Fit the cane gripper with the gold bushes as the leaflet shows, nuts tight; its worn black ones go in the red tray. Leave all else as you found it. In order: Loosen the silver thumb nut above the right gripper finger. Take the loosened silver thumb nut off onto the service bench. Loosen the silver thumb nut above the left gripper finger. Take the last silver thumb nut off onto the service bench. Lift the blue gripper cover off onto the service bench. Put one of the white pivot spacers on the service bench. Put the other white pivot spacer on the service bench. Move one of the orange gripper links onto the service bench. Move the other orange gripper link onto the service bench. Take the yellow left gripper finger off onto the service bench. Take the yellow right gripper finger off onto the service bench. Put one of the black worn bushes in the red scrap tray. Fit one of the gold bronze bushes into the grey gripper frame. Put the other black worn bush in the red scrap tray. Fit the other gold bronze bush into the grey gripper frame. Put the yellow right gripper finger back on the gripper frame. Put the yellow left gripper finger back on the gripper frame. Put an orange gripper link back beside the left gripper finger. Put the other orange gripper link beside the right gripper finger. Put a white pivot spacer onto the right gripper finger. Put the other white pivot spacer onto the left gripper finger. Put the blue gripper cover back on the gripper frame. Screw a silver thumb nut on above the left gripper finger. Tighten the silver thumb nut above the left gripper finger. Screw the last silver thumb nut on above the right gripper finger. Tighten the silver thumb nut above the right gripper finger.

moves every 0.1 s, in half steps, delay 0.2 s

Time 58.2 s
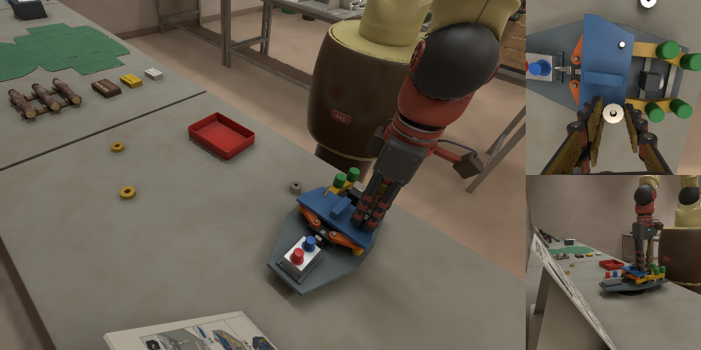C544 R556595329500600500554499584029e572441389

hold
hold
hold
R500496502498456502500
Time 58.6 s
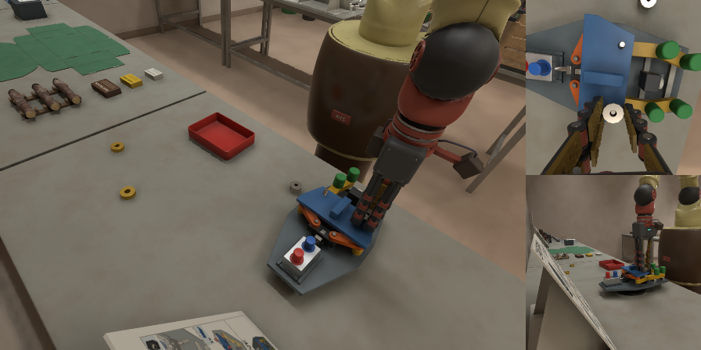C544 R556595329501600501554499584028e572441389

R500496502498410502500
R500496502498394500500
R498494502498394500500
R498494502498394500500
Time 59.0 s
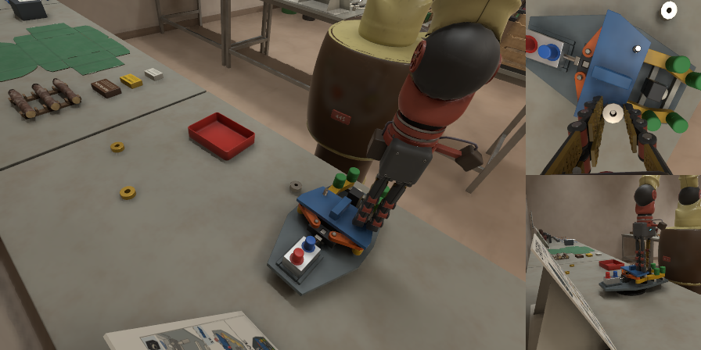C544 R556595329500600501524499597028e572441389

R498494502498394500500
R500494502498394500500
R500494502498394500500
R500494502498394500500
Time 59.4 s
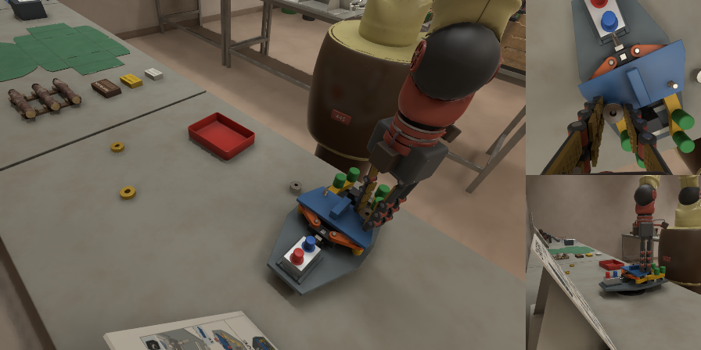C544 R556595330500600501448499585028e572441389

R500494502498392500500
R500494502498392500500
R500494502498394500500
R500494502498394500500
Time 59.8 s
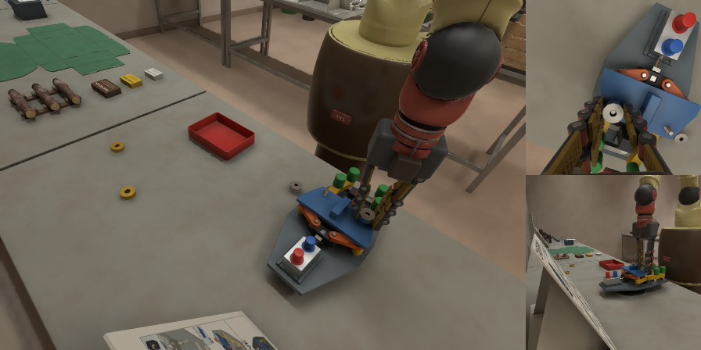C544 R556595330500600501402499521028e572441389

R500494502500394500500
R500494502500394500500
R500494502500394500500
R500494502500394500500
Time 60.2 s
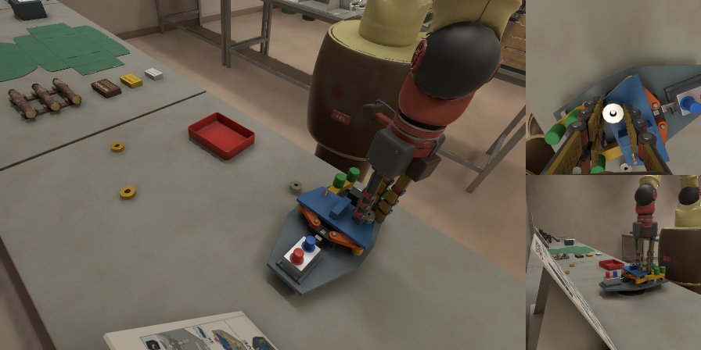C544 R556595330499600500417500445028e572441390

R500494502500392500500
R500494502500392500500
R500494502500394500500
R500494502500394500500
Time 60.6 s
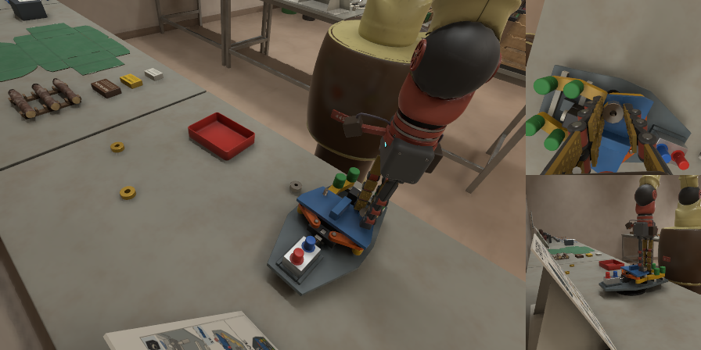C544 R556595329500600500482500402028e572441390

R499494504500394500500
R499494504500394500500
R499494504500400500515
R499494504500438500508
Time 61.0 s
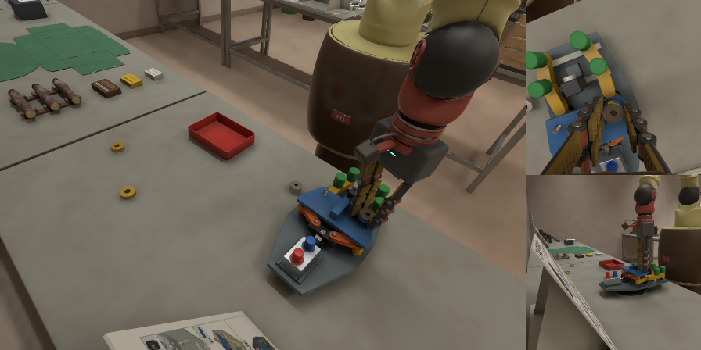C544 R556595329500600500558500418028e572441390

R499494504500478500500
hold
hold
hold
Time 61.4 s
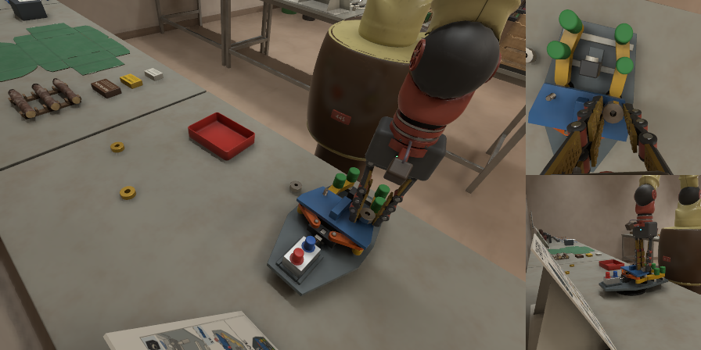C544 R556595329500600500589500454031e572441390

R500498502500508500500
R500498500500544500500
R502498502500584500500
R502498502500602500500
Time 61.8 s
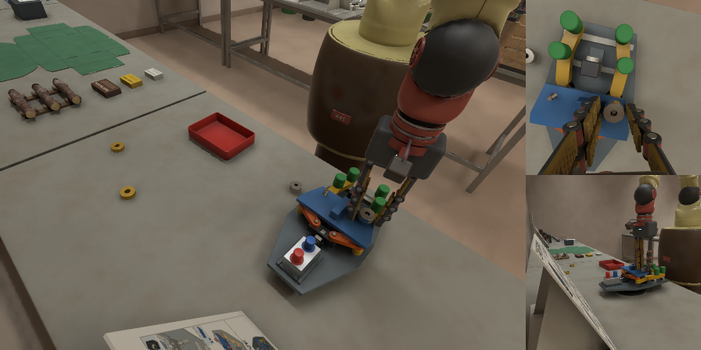C544 R556595329500600500588500452036e572441390

R502496502500606500500
R500496502500608500500
R500496502500606500500
R500496502500606500500
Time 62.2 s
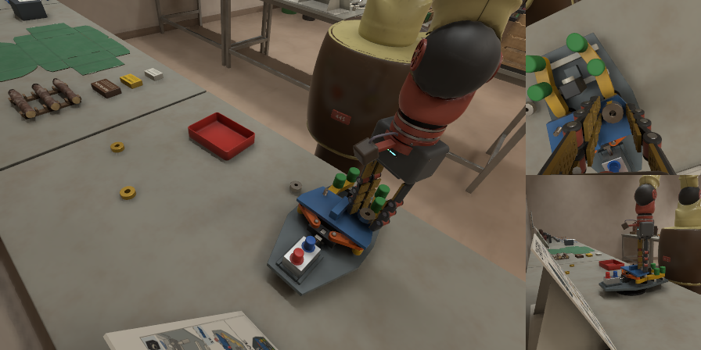C544 R556595329500600500536500407036e572441390

R499496504500606500500
R499496504500606500500
R500498502500606500500
R500498502500608500500
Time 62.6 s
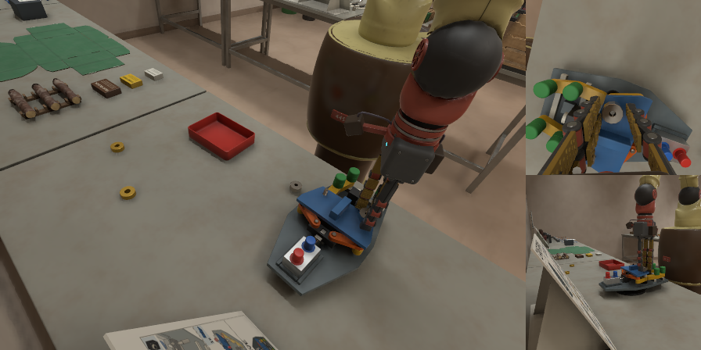C544 R556595329500600500458500409036e572441390

R501496504500608500500
R499496504500606500500
R500496502498606500500
R500496502498606500500
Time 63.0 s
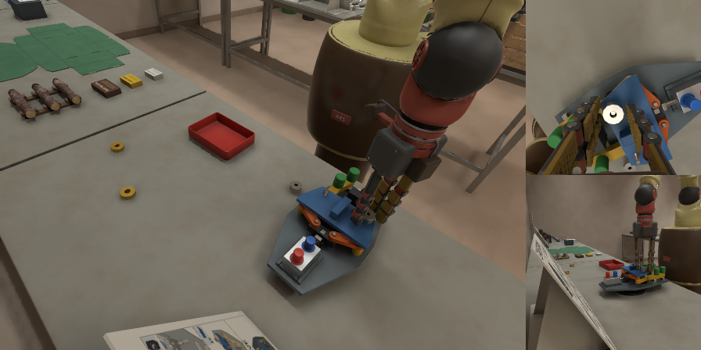C544 R556595329500600500405500467036e572441390

R500496502500606498500
R499496504500606498500
R499496504500606500500
R499496504500606500500
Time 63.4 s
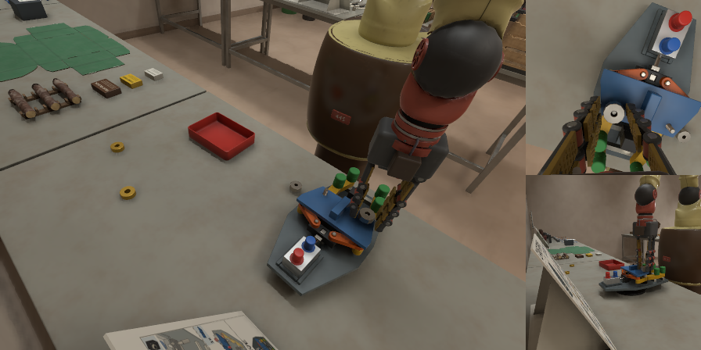C544 R556595329500600500411500545036e572441390

R502496502500606500500
R500498502500606500500
R499498504500606500500
R499496504500606500500
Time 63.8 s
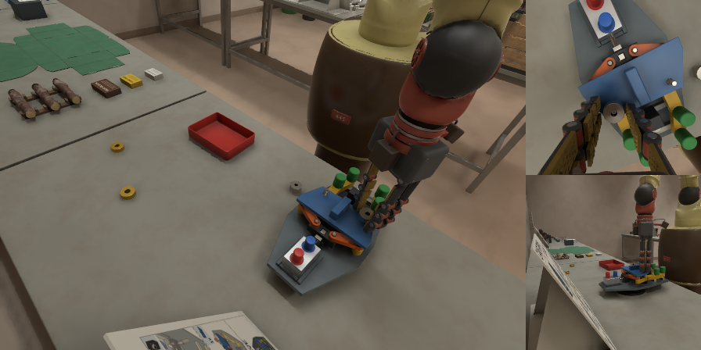C544 R556595329500600500470500595036e572441390

R499496504498600500500
R499496504498562500500
R499496504500522500500
hold
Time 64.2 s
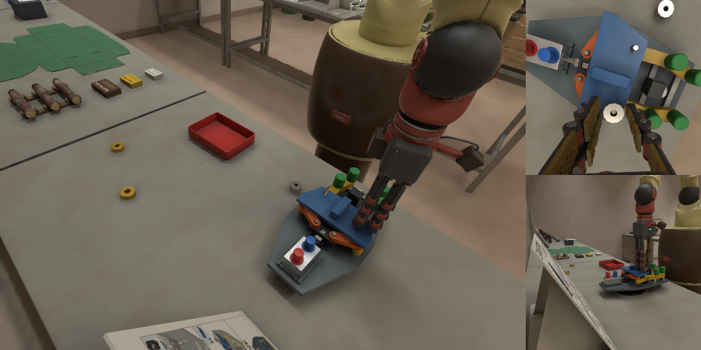C544 R556595329500600500546500589036e572441390

R500498502500500500481
hold
hold
hold
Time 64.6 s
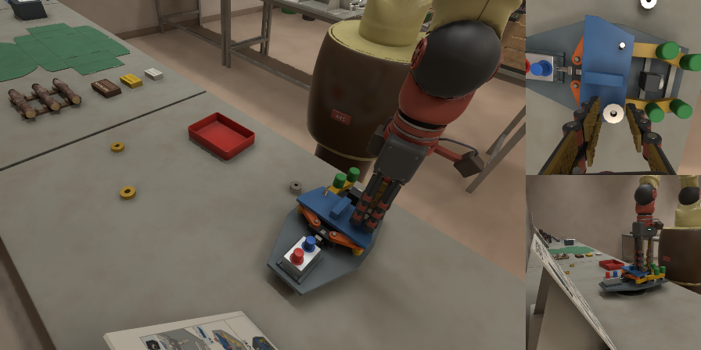C544 R556595329500600500555500584036e572441390

hold
hold
R500496502
hold
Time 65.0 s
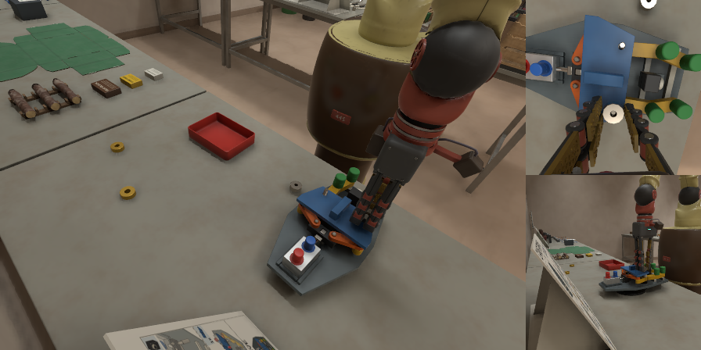C544 R556595330500600500554500584029e572441390

hold
hold
hold
hold
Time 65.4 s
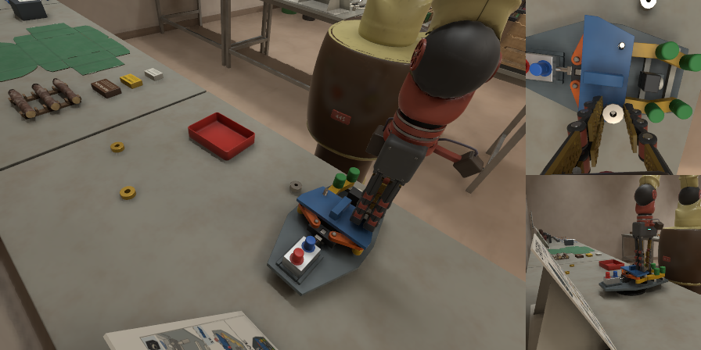C544 R556595330500600500555500584029e572441390

R500496502500454500500
R500496502500410500500
R500496502500396500500
R500496502500394500500
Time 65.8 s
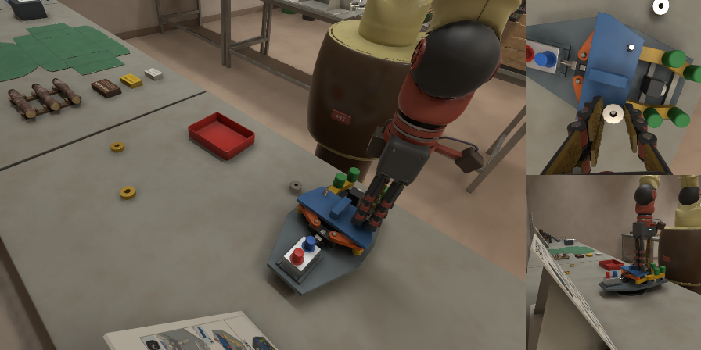C544 R556595330500600500534500594028e572441390

R500496502500394500500
R500496502500394500500
R500496502500392500500
R500496502500392500500
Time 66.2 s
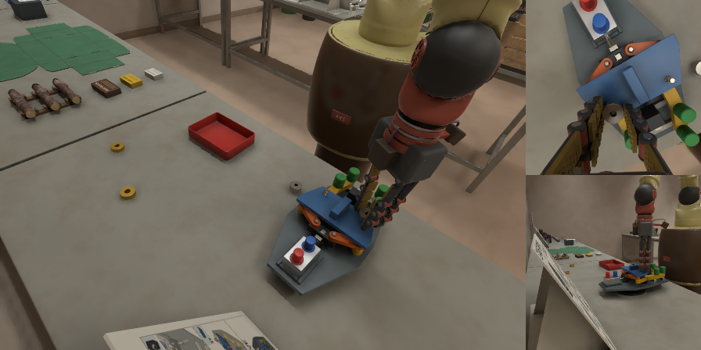C544 R556595329500600500457500590028e572442390

R500496502500394500500
R499496504500394500500
R499496504500394500500
R499496504500394500500
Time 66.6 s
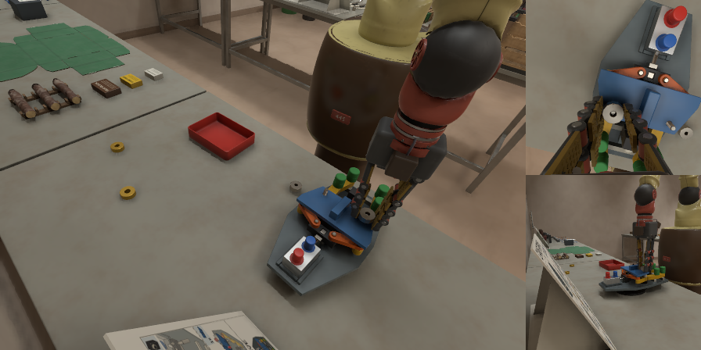C544 R556595329500600500405500531028e572442390

R499496504500394500500
R499496504500394500500
R499496504500392500500
R499496504500392500500
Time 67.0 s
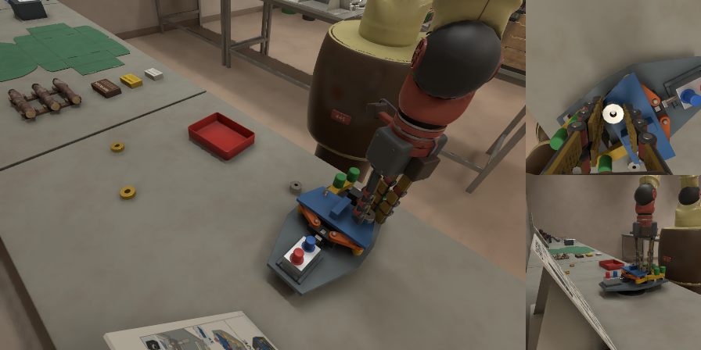C544 R556595329500600500411500454028e572441390

R499496504500394500500
R499496504500394500500
R499494504500394500500
R497494504500394500500
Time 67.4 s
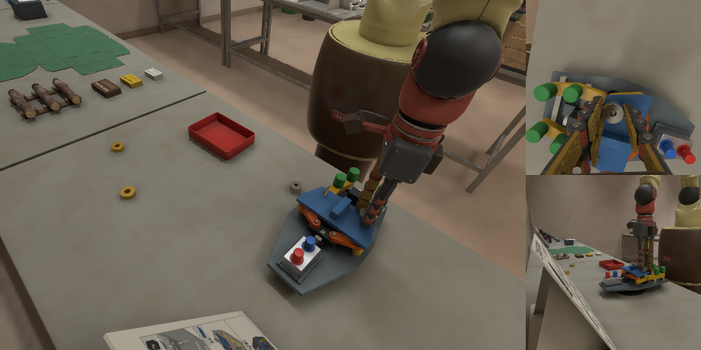C544 R556595329500600500472500404028e572441390

R497494504498394500500
R498494502498394500500
R498494502500392502500
R498494502498400502514
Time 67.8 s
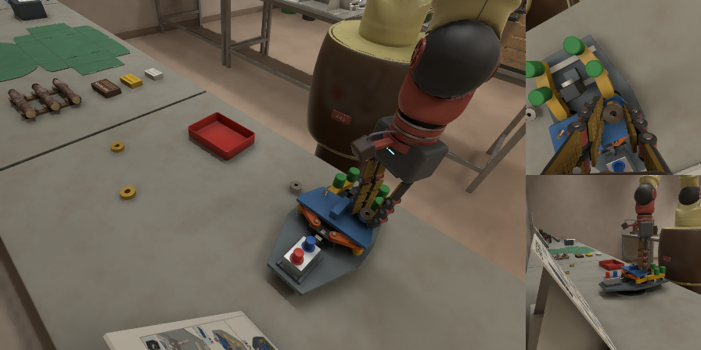C544 R556595329500600500549500413028e572441390

R498496502498438500507
R498496502500478500500
Re498498488
hold
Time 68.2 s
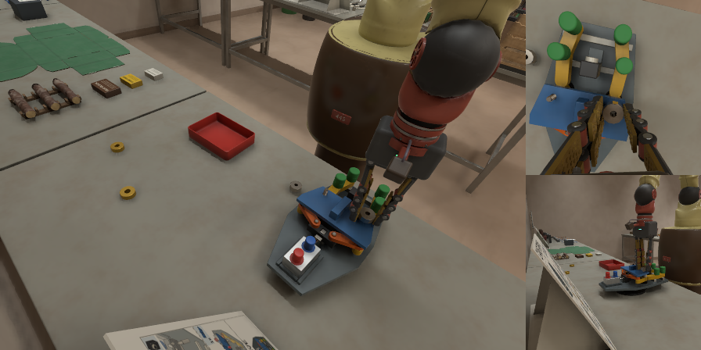C544 R556595330500600500589500454028e572441390

hold
R502494502498508500500
R502494502500544500500
R502496502500584500500
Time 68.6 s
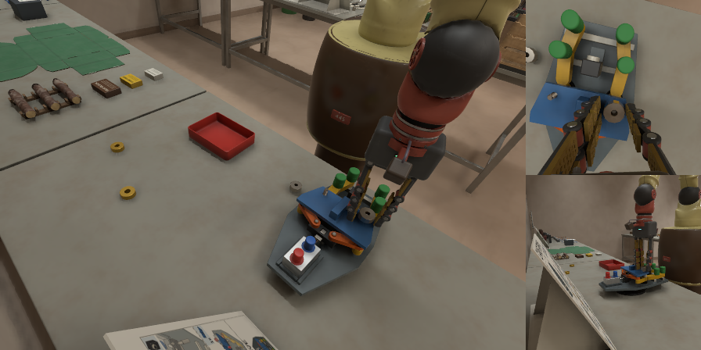C544 R556595329500600500589500454036e572441390

R500498502500604500500
R500498502500606500500
R500496502500606500500
R502496502500606500500
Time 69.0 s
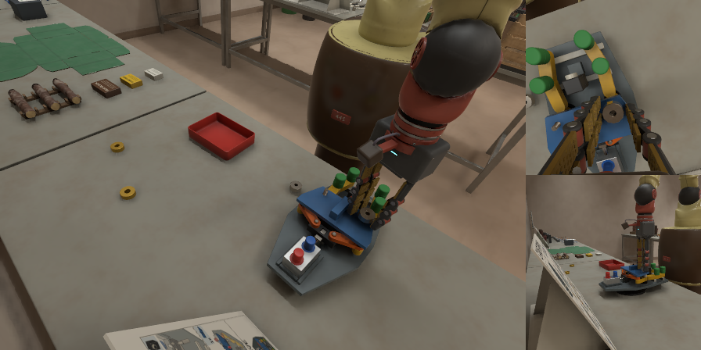C544 R556594329500600500545500411035e572441390

R500496502500606500500
R500496502500606500500
R500496502500606500500
R500496502500608500500
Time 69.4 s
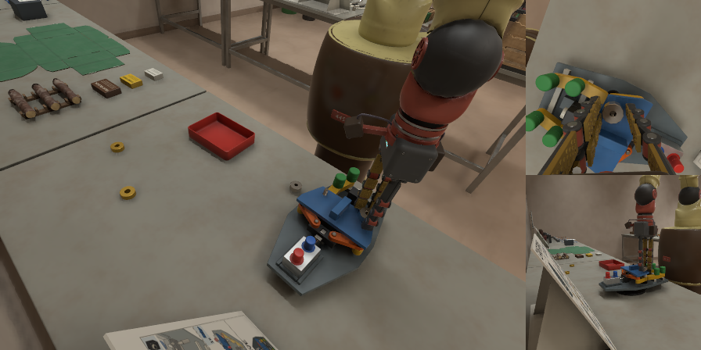C544 R556594329500600500468500405035e572441390

R499496504500608500500
R499498504500606500500
R500498502500606500500
R500496502500606500500
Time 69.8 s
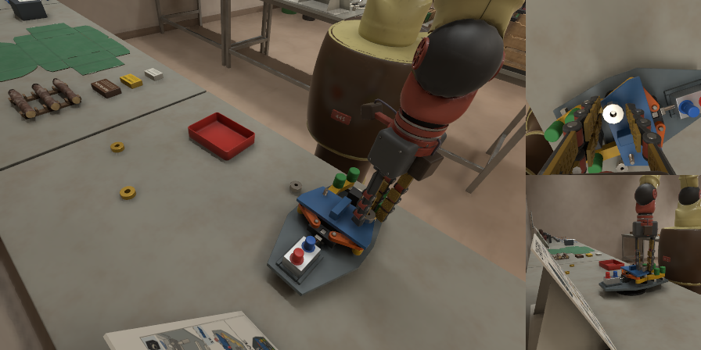C544 R556594329500600500409500458035e572441390

R500496502500606500500
R499496504498606500500
R501496504498606500500
R500496502500606498500
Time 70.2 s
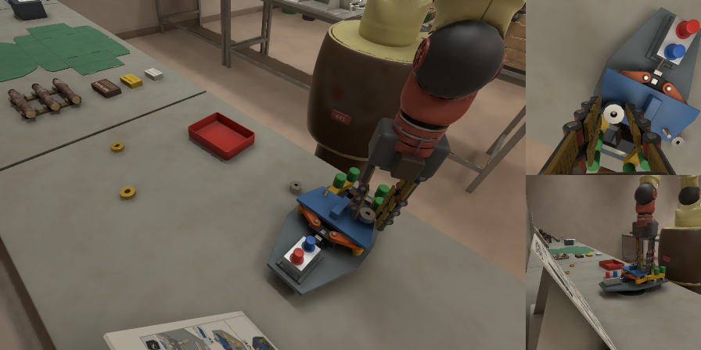C544 R556595329500600500407499536035e572441390

R500496502500606498500
R500496502500606500500
R499496504500606500500
R499496504500606500500
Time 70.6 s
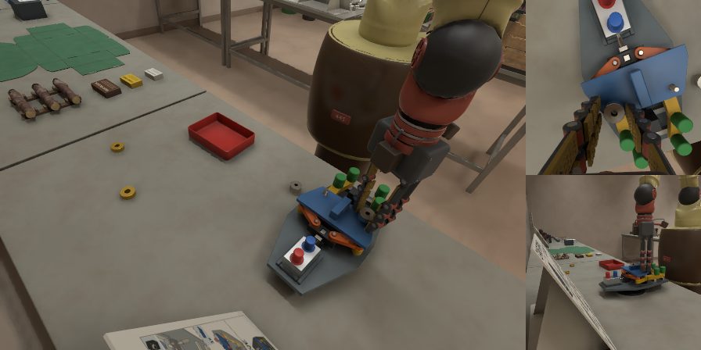C544 R556594329500600500460500592035e572441390

R499496504500608500500
R499496504500600500500
R499498504500562500500
hold
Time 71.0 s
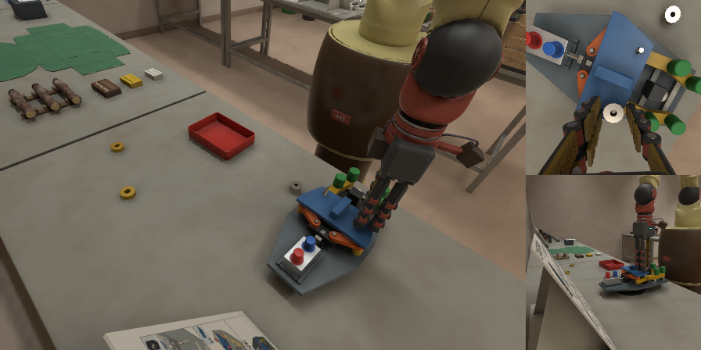C544 R556594329500600500538500592035e572441390

R500496502498502500500
R500496502498500500482
hold
hold
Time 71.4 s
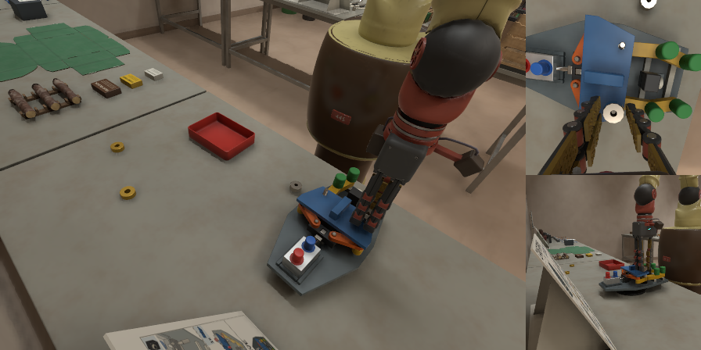C544 R556594329500600500554500584036e572441390

R500496502
hold
hold
hold
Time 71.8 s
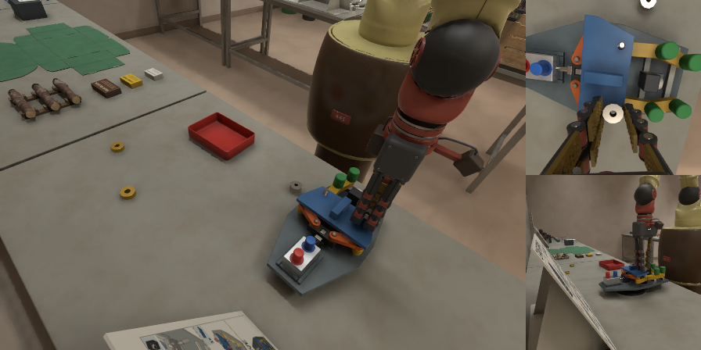C544 R556595330500600500554500584029e572441390

hold
hold
hold
R500496502500456500500
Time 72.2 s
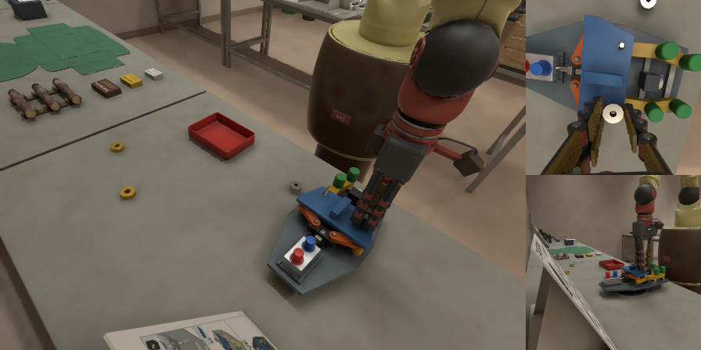C544 R556595330500600500554500584028e572441390

R500496502500410500500
R500496502500394500500
R500496502500394500500
R500496502500394500500
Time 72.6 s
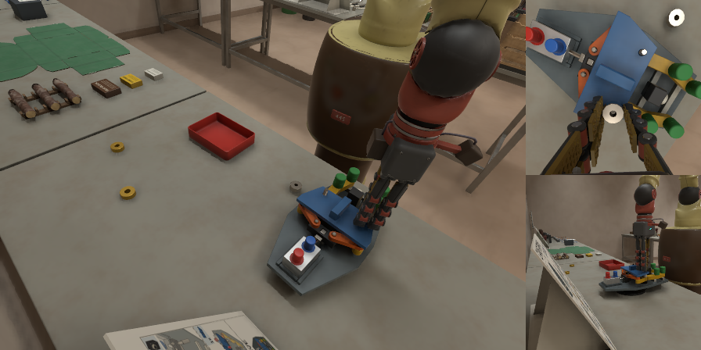C544 R556595330500600500515500599028e572441390

R500496502500394500500
R500496502498394500500
R500496502498392500500
R500496502500392500500
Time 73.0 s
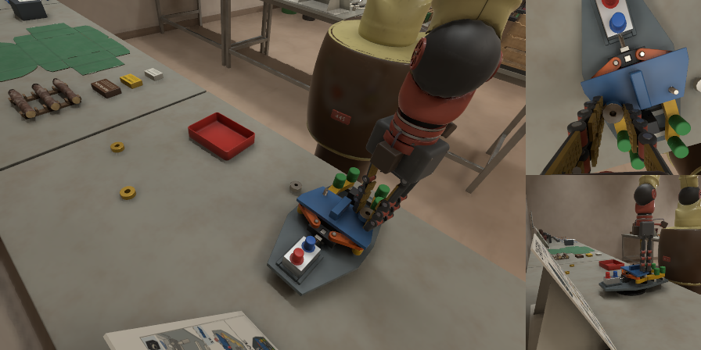C544 R556595329500600500440500580028e572441390

R501496504498394500500
R501496504498394500500
R499496504500394500500
R499496504500394500500
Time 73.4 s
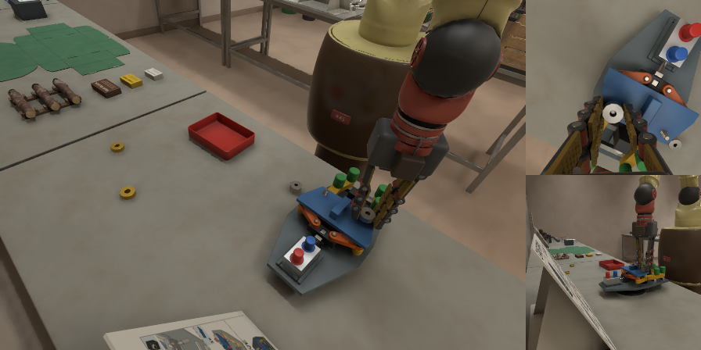C544 R556594329500600500401500512028e572441390

R499496504500394500500
R499496504500394502500
R499496504500394502500
R499496504500392500500
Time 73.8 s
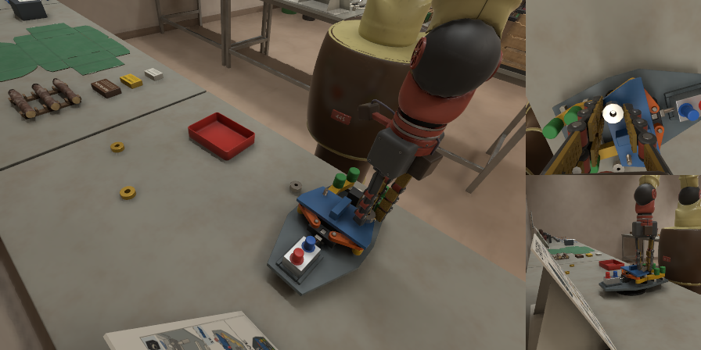C544 R556594329500600500422500437028e572441390

R499496504500392500500
R499496504500394502500
R499496504500394502500
R499494504500394500500
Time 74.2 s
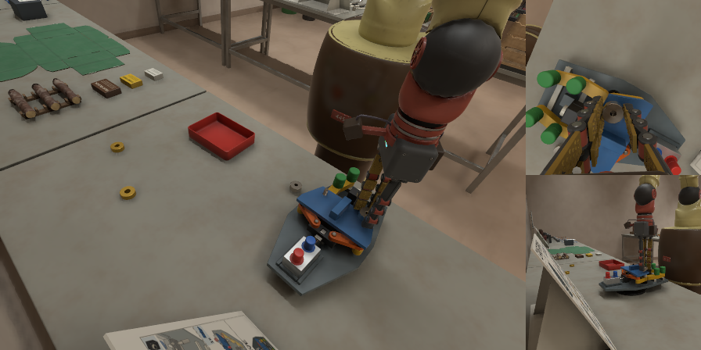C544 R556594329500600500491500400028e572441390

R499494504498394500500
R499494504498392500500
R499494504498400500514
R499496504498438500507
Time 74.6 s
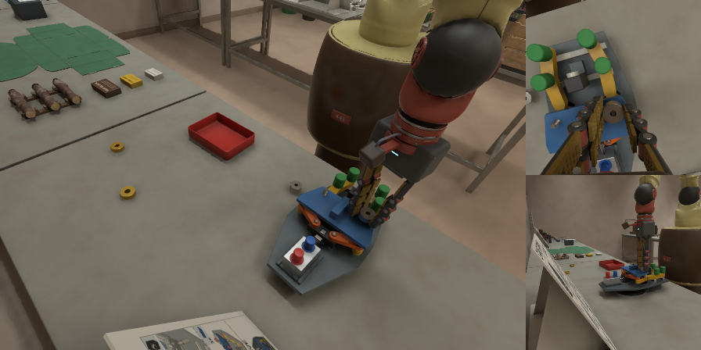C544 R556594329500600500565500424028e572441390

R499496504500478500500
Re496498487
R500496502
hold
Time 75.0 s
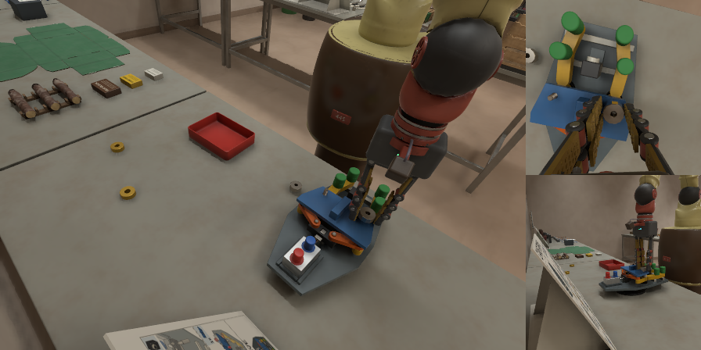C544 R556594330500600500589500454034e572441390

R500496502498508500500
R500496502498544500500
R500496502500584500500
R502496502500602500500
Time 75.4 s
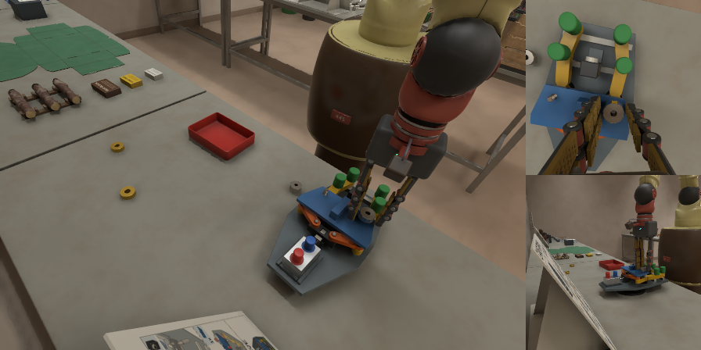C544 R556594330500600500586500449035e572441390

R502496500500606500500
R500496502500608500500
R500498502500606500500
R500498502500606500500
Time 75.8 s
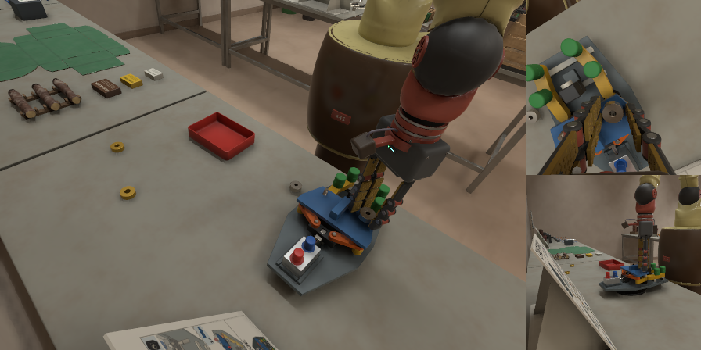C544 R556594329500600500527500404035e572441390

R500496502500606500500
R499496504500606500500
R499496504500606500500
R500496502500606500500
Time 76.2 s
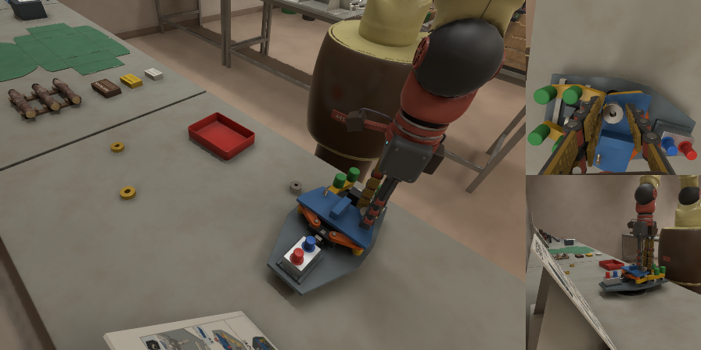C544 R556594329500600500449500414035e572441390

R500496502500606500500
R500496502500608500500
R500496502498608500500
R500496502498606500500
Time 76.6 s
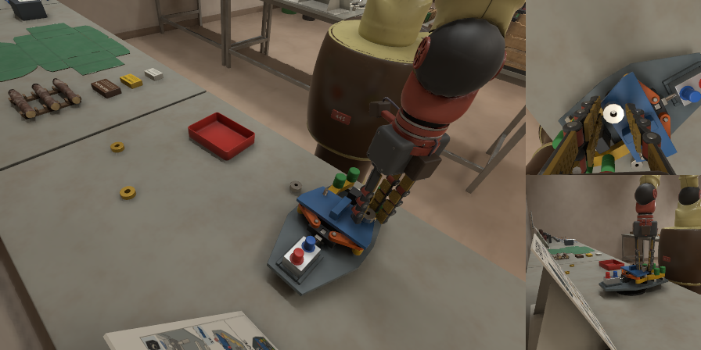C544 R556594329500600500403500476035e572441390

R501496504500606498500
R499496504500606498500
R500498502500606500500
R500498502500606500500
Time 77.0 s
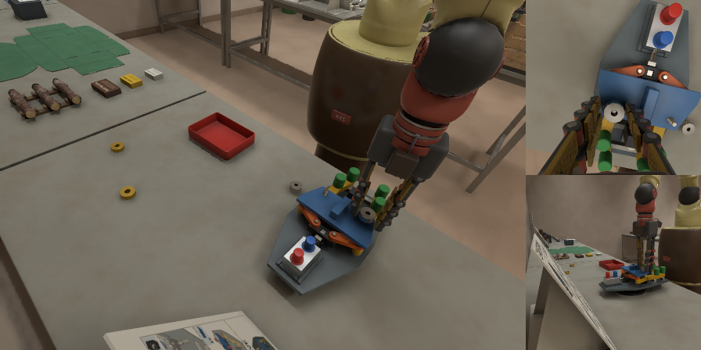C544 R557594329500600500416500554035e572441390

R500496502500606500500
R499496504500606500500
R499496504500606500500
R499496504498606500500
